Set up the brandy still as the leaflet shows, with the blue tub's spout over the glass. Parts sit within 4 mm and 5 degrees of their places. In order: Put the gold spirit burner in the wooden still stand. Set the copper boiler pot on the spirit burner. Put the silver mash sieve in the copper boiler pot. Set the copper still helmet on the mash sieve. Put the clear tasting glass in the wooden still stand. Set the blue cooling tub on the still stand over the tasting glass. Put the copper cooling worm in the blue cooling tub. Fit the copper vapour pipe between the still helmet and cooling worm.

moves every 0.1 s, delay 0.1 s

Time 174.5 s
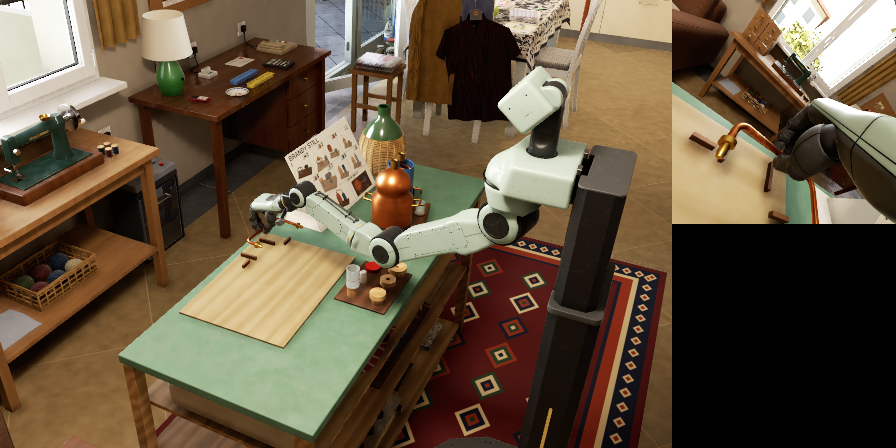C531 R443800740484595527418472550005t519543648i531567650m508567649r487551568e542767658

R533471509503499510500
R536468511504499512500
R537466512504499513500
R537466511504498512500
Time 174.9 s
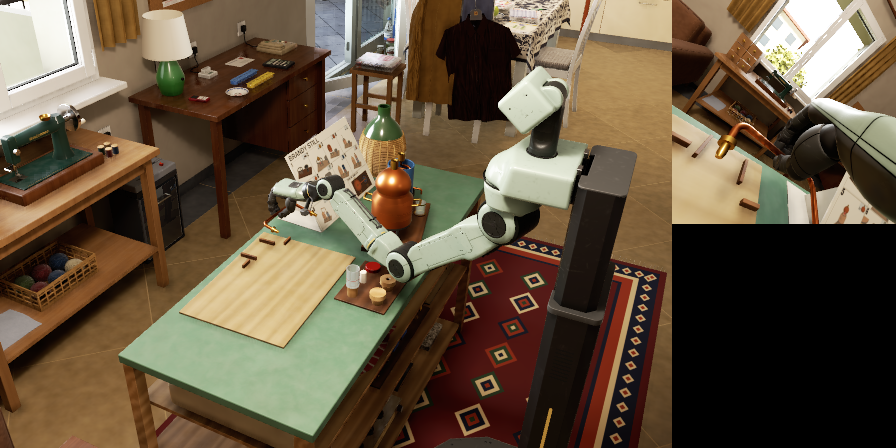C531 R457786744468589533423455546005t519543648i531567650m508567649r487551567e555779657

R537466511504498512500
R537467511504499513500
R537467512504499513500
R538467512504498512500
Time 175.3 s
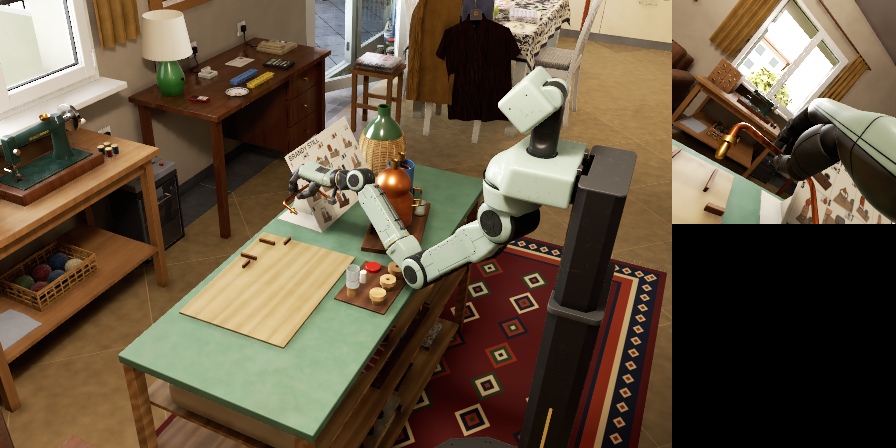C531 R473771749451579538433438541005t519543648i531567650m508567649r487551567e567786657

R538467512504498512500
R539469513503498513500
R540470513504499513500
R540471514504499513500
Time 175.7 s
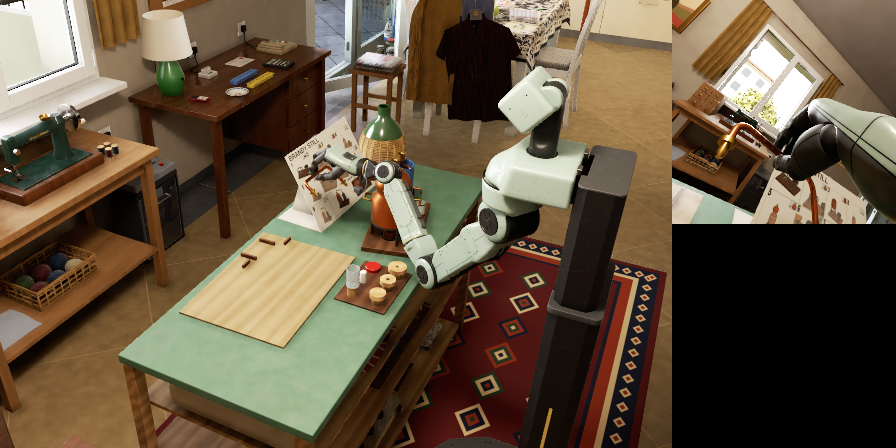C531 R490755754436565541445424535005t519543648i531567650m508567649r487551567e577788660

R540473514504498513500
R542474514504498513500
R543476515504499513500
R543477515504499513500
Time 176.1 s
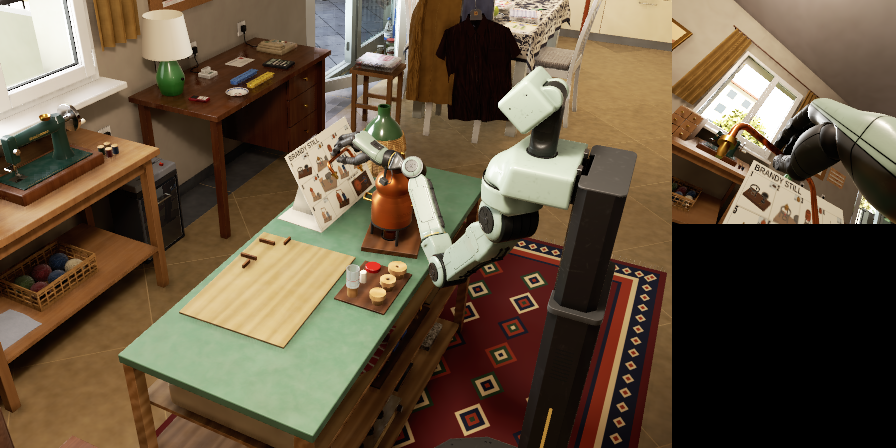C531 R508742760424549543460413528005t519543648i531567650m508567649r487551567e586789662

R543478515504498513500
R543480515504498512500
R544482516504499512500
R544482516504499513500
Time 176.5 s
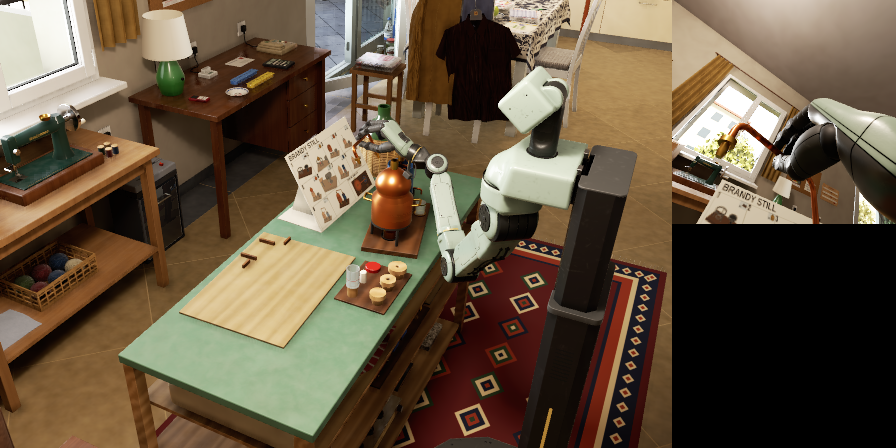C531 R527731767415530544477405521005t519543648i531567650m508567649r487551567e595788666

R544482516504499513500
R544484516505499513500
R544488516505498514500
R539497515505498514500
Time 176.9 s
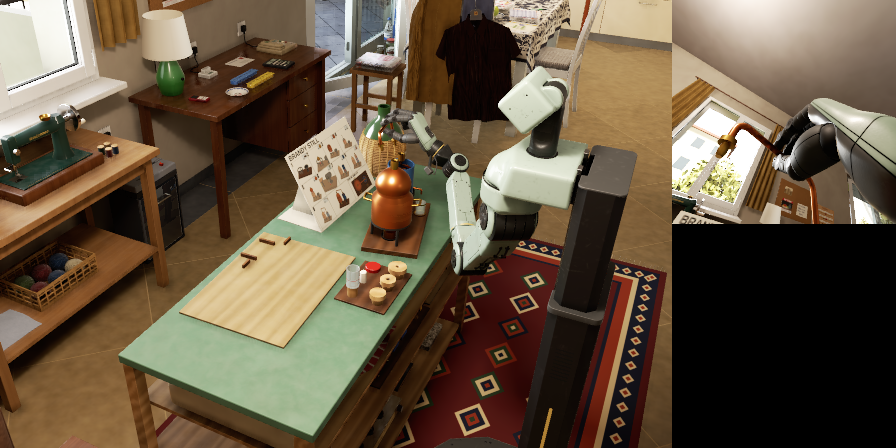C531 R547722773410509543496401514005t519543648i531567650m508567649r487551567e603785670

R528514511505498514500
R516525507504499513500
R506527504502500509500
R500521501501499505500
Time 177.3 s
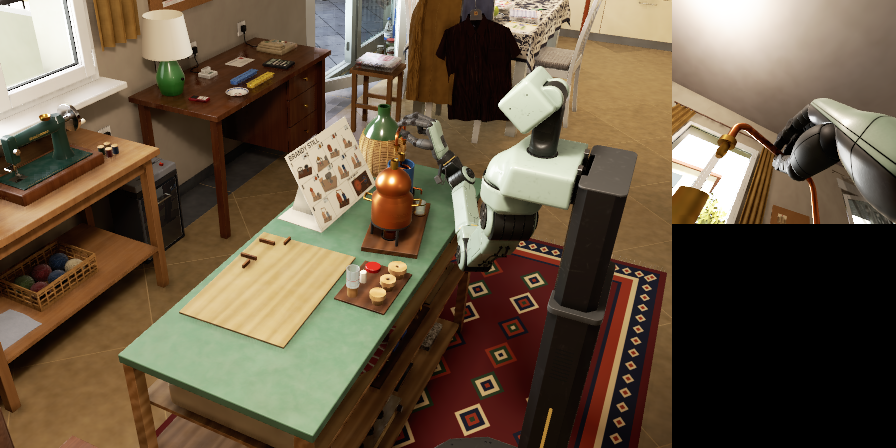C531 R559727778410488542516402507005t519543648i531567650m508567649r487551567e607783673

R498511499501499503500
hold
hold
hold
R500501500
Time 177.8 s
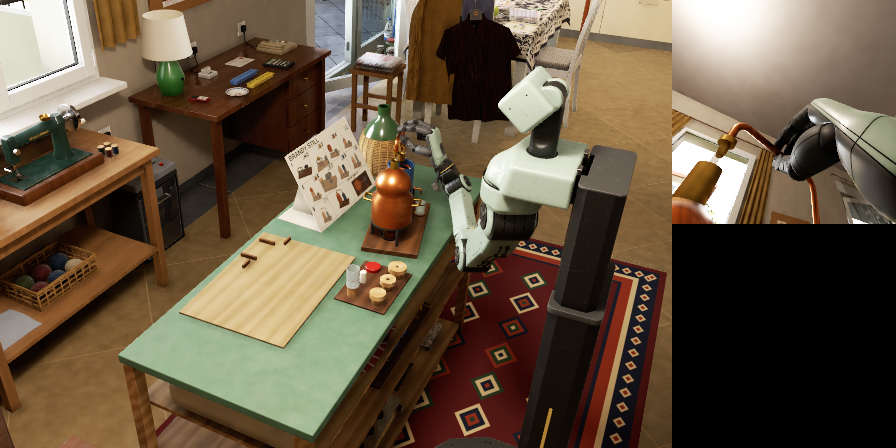C531 R559731778410484541520402506005t519543648i531567650m508567649r487551567e606784672

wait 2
R498503500499500497500
R497506500499501496500
R498508500500501497500
R499509499500500498500
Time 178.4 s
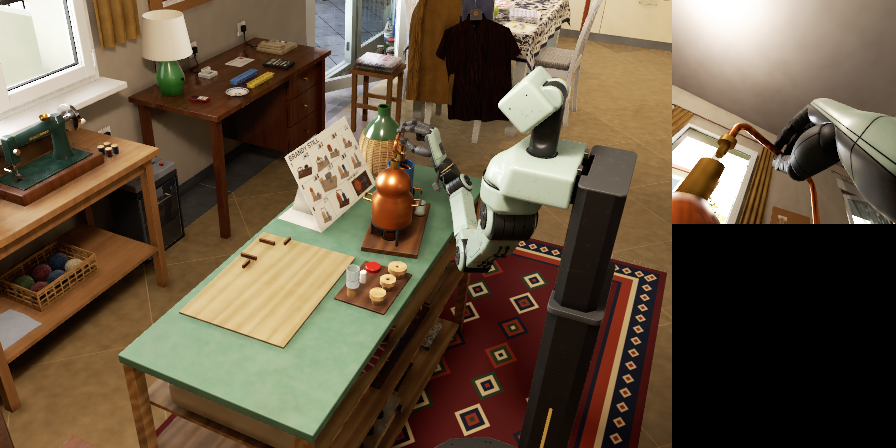C531 R558732778410488541517402507005t519543648i531567650m508567649r487551567e606784672

R500509500
R500510500
R500510500
R500510499
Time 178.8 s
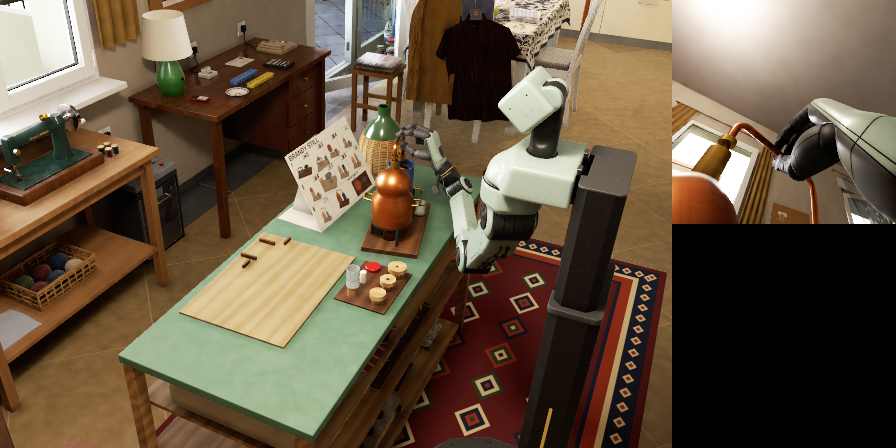C531 R558736778410489542515401507005t519543648i531567650m508567649r487551567e606784671

R500506500
hold
R499502500
hold
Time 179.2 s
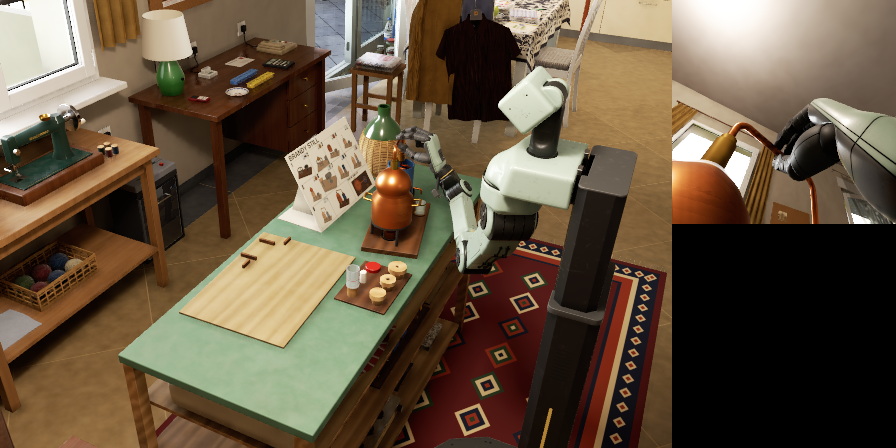C531 R558738778410489541515401507005t520543648i531567650m508567649r487551567e606785671

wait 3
R500502500t501510497i499495498m500496498
Rt500499500i500499500m500499500
Ri500501500m500501500
Rt500499500
Rt500499500i500501500m500501500
hold
Rt500495500i500505500m500505500r500500501
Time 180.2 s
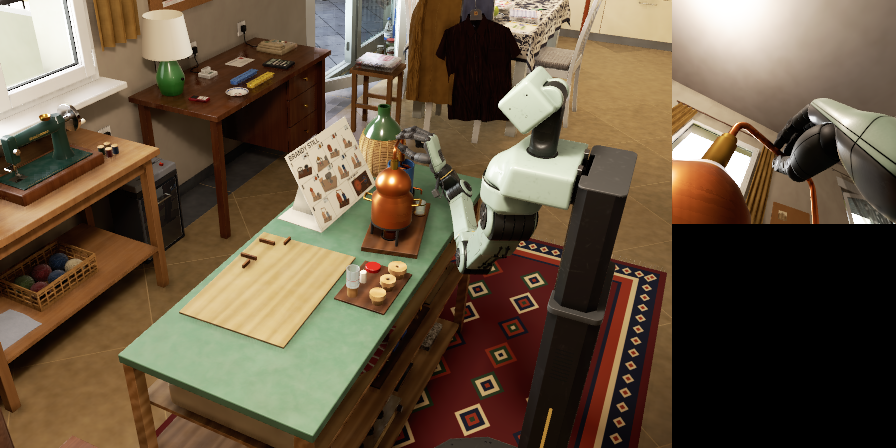C531 R558739778410489541515401507010t519541649i531570650m508570650r487551567e606785671

Rt500492500i500511499m500510499r500498506
Ri499511499m500511499r500499506
Ri500506500m500506500r500499506
Rr500499506
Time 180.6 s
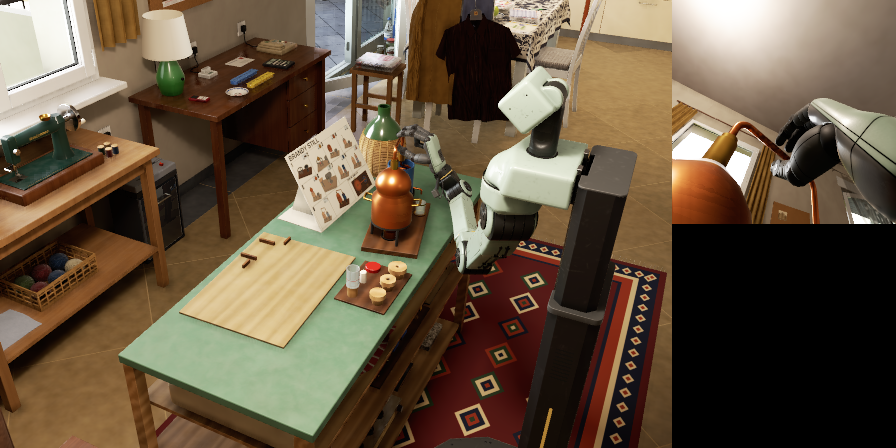C531 R558739778410489541515401507028t519533649i531580650m508580649r487550573e606785671

Rr500499506
Rr500499504
Rr500499502
hold
hold
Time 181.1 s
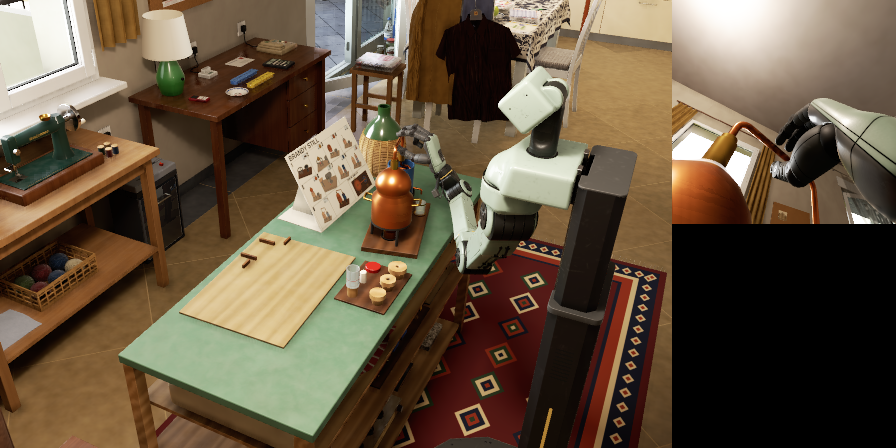C531 R558739778410489541515401507028t519533649i531580650m508580649r487548579e606785671

R512503494
R525505488
R534507485
R538507483
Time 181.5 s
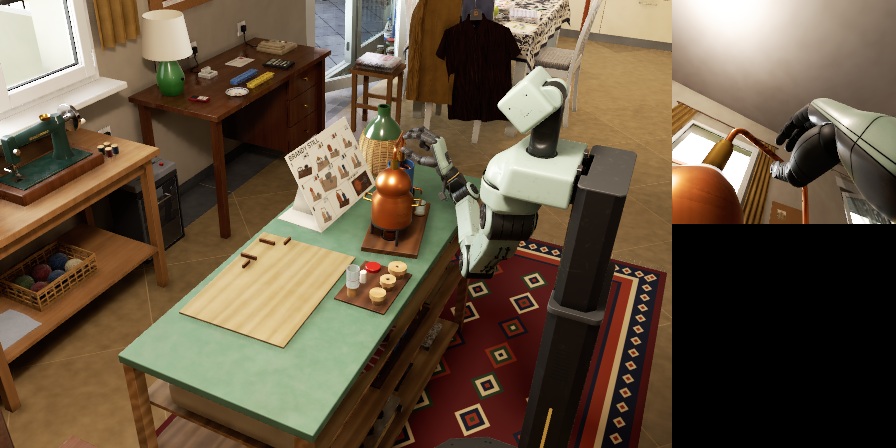C531 R565740774410489542515401507028t519533649i531580650m508580650r487548579e609787668

R538507482
R537507483
R532506486
R524505489
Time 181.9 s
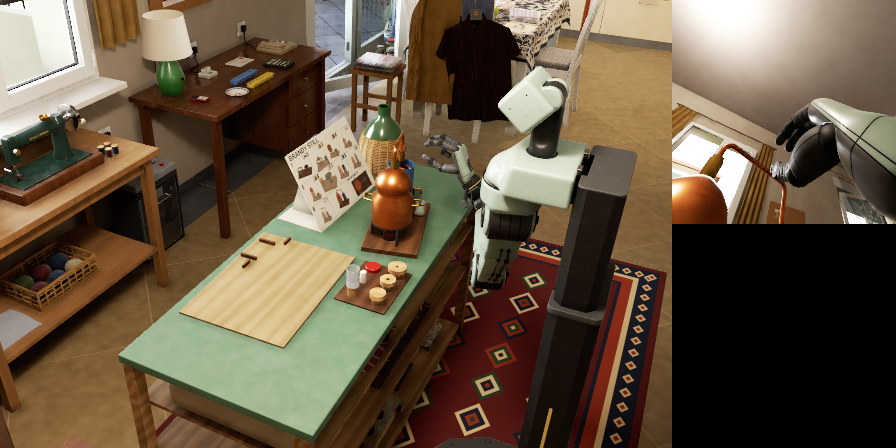C531 R582743767410490542515401508028t519533649i531580650m508580650r487548579e615791662

R513503494
hold
hold
hold
